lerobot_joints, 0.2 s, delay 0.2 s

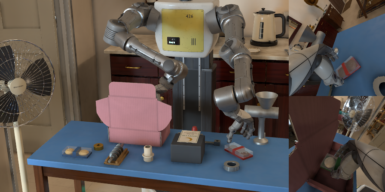R joints 89 18 -93 75 -113 102 -11, 632 -15 107, 34 1 -94, 5 -100 1, 48, tips 13 18 134, 25 82 136, 6 83 135, -11 83 131. L joints 76 29 -113 7 -67 110 -55, 677 375 71, -16 -21 -97, 78 -62 1, 70, tips 12 -8 134, 25 -94 135, 6 -94 135, -11 -95 131. Torso joints 718. Base. Camera 2389 619 854, -89 -33 -33, -33 94 -4
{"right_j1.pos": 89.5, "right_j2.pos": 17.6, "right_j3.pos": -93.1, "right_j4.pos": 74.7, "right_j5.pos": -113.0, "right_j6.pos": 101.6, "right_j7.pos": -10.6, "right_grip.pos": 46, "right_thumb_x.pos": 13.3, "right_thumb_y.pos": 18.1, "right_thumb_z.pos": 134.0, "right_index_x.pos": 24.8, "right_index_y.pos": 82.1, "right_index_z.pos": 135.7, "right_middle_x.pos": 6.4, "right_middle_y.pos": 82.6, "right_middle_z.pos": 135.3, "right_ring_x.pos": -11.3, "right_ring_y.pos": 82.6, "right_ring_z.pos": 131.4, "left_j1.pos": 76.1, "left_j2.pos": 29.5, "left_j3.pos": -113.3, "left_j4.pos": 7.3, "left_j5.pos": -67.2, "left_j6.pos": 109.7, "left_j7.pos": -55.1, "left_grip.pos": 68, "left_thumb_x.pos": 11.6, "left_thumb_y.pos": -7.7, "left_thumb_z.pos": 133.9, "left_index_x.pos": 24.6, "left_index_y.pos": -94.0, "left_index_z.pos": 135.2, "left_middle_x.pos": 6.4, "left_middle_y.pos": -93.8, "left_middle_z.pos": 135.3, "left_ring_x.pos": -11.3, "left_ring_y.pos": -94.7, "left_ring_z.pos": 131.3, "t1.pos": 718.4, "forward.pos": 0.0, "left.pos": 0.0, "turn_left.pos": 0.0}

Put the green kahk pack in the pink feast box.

{"right_j1.pos": 88.4, "right_j2.pos": 16.8, "right_j3.pos": -93.8, "right_j4.pos": 73.4, "right_j5.pos": -113.9, "right_j6.pos": 100.6, "right_j7.pos": -10.4, "right_grip.pos": 32, "right_thumb_x.pos": 13.2, "right_thumb_y.pos": 28.1, "right_thumb_z.pos": 133.0, "right_index_x.pos": 24.3, "right_index_y.pos": 76.7, "right_index_z.pos": 134.5, "right_middle_x.pos": 6.4, "right_middle_y.pos": 80.5, "right_middle_z.pos": 134.8, "right_ring_x.pos": -11.2, "right_ring_y.pos": 80.9, "right_ring_z.pos": 131.4, "left_j1.pos": 76.1, "left_j2.pos": 29.3, "left_j3.pos": -113.4, "left_j4.pos": 6.9, "left_j5.pos": -67.3, "left_j6.pos": 109.8, "left_j7.pos": -55.3, "left_grip.pos": 68, "left_thumb_x.pos": 11.4, "left_thumb_y.pos": -7.6, "left_thumb_z.pos": 133.8, "left_index_x.pos": 24.6, "left_index_y.pos": -93.8, "left_index_z.pos": 135.2, "left_middle_x.pos": 6.4, "left_middle_y.pos": -94.3, "left_middle_z.pos": 135.3, "left_ring_x.pos": -11.3, "left_ring_y.pos": -94.7, "left_ring_z.pos": 131.3, "t1.pos": 718.3, "forward.pos": 0.0, "left.pos": -0.1, "turn_left.pos": 0.0}
